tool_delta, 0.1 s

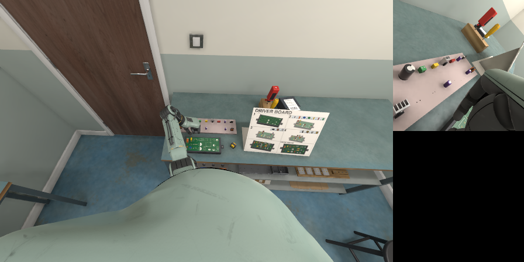R -23 862 540, 6 99 -14, 95 -2 30, 5, tips 20 39 148, 21 74 151, 8 51 87, -13 49 79. Base. Camera 936, 0 84 54, 100 0 0

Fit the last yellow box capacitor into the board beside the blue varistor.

R516521498495495478499t499500500i500500500m500500501r500500500 B500500500
